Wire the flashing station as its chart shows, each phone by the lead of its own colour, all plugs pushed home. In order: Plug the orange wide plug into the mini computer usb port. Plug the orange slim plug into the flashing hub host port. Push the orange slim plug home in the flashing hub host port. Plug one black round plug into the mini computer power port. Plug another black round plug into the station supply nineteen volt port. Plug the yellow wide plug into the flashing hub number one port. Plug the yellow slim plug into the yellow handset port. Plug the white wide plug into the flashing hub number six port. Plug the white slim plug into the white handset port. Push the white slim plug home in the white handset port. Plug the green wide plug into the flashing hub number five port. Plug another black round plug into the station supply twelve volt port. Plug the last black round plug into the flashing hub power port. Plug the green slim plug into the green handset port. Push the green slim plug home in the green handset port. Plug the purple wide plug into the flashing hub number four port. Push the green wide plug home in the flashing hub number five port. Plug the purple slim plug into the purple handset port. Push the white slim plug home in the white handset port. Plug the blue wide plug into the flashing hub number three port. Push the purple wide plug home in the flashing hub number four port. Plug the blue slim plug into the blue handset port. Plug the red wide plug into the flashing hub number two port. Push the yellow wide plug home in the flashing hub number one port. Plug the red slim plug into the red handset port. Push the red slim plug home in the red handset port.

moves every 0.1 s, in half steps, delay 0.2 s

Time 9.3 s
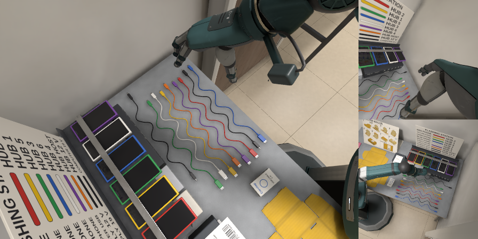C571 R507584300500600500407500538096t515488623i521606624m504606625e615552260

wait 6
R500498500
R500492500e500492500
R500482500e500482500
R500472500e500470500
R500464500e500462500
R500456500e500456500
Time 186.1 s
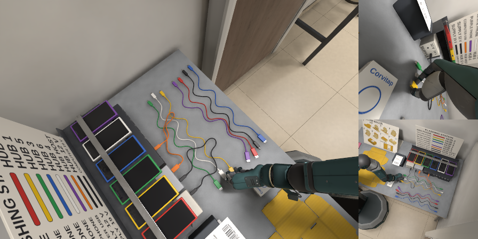C571 R538677254483591538407499462003t513534624i516561624m507544566e588541247

R494502510465546494500
R494502510466546496500
R497502511468546499500t505504499m500501499
R497502511469546506500
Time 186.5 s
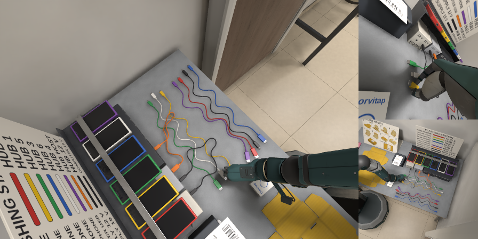C571 R537677255498599516400499492004t512533624i516561624m507544566e589539249

R498502513468546508500
R500504512468546508500
R501504511469546510500
R502504512469546515500
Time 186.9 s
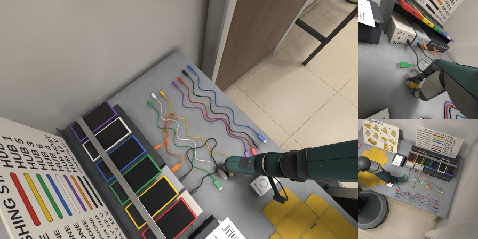C571 R536677256497600492404499529004t515533624i516561625m507545565e589540252

R503504514469544519500
R505506513470542521500
R507508512470542524500
R507510512470540528500
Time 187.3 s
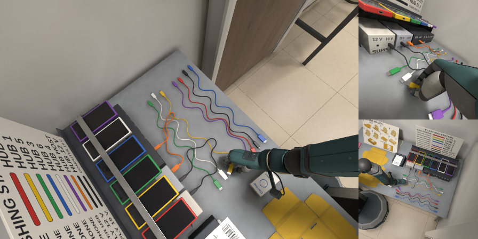C571 R536677258481595474418499557004t515533624i516561625m507545565e589541254

R509510513472536532500t500504499
R511512512471534534500
R511512512471532539500
R511514512472528540500
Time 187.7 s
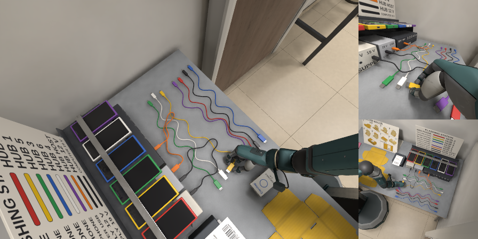C571 R537677259459584464434499575005t517533624i516561625m507545565e588547256

R511516512473524542500
R513516511476520543500
R512516509482514530500
R508514507492506514500t497505499i500498500
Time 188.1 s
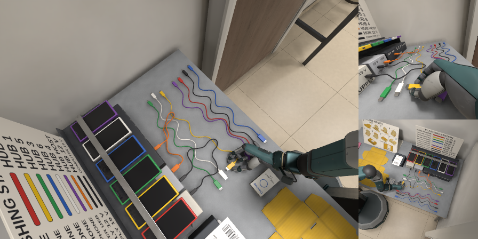C571 R538678261428557461452500588005t517532624i516560624m507545565e588560258

R505512504
Rt498506499
hold
hold
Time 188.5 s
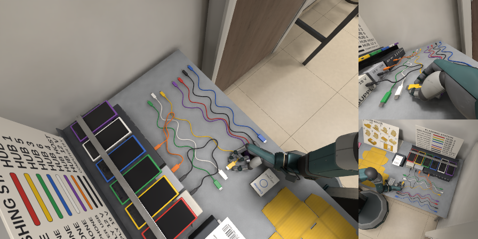C571 R538678261420546461456500590005t517532624i516559624m507545565e588569258

Rt498511497i500493498
Rt499517494i501487495
Rt500519494i502486495m500500499
Rm500500498
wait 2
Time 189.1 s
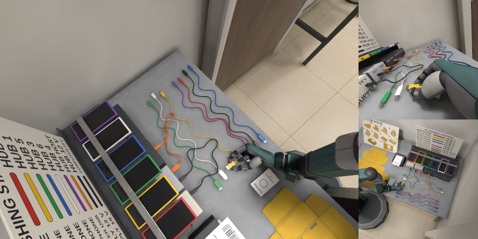C571 R538678261420546461456500590004t517532624i516558624m507544565e588569258

R504502503
R504496503
R504488503
R502480504t500519493i502485494m500501499
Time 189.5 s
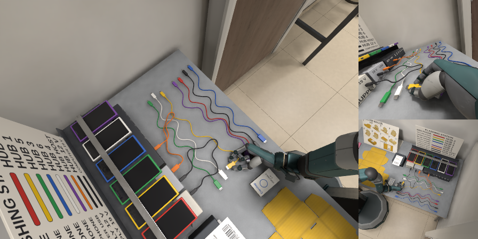C571 R538678261421546461456500590003t518533624i517558624m507545564e588568258

R499472503t499513496i501490497
R500470500t499508498i500494499
R500478500
Ri501493498
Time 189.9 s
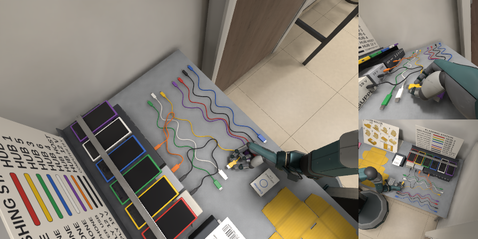C571 R539675262421547461456500590004t516534624i516559625m507545563e588565259

Ri501492497
hold
hold
hold
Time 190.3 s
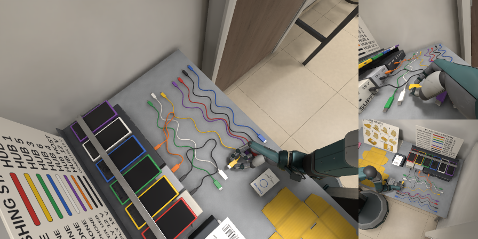C571 R539672262421547461456500590004t516534624i515560625m507545563e588562259

hold
hold
R500492500
R507456496497502506500
R511416492493502513500
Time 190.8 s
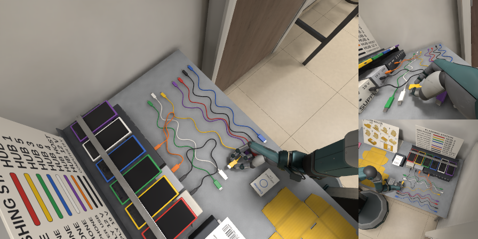C571 R539672262421547461456500590004t515533624i516560625m507545563e588562259

R514392488493502516500
R514388488493502516500t501510497i501491497
R516388487494502517500t501512496i502489496
R514390488494500517500t501514496i502487496
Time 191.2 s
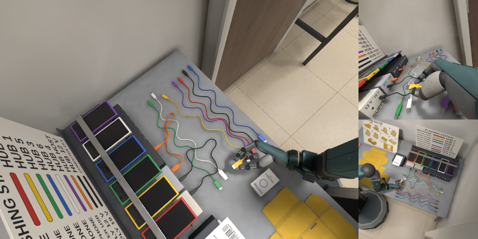C571 R541658260418541460457500590004t515533624i516560625m507545563e588551258

R509386488493500516500t502515495i503486495
R506386490493500513500t502517494i503484494
R502392495494500510500t502517494i503483494
R496396497497500506500
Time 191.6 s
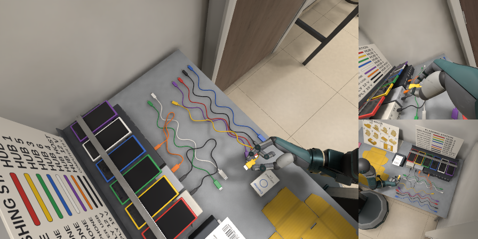C571 R543634258414530460458500591003t516534624i516560625m507545563e592534256

R490398503
R487396505499500503500
R486396508t501514495i501486495
R486398508t501512496i501487496
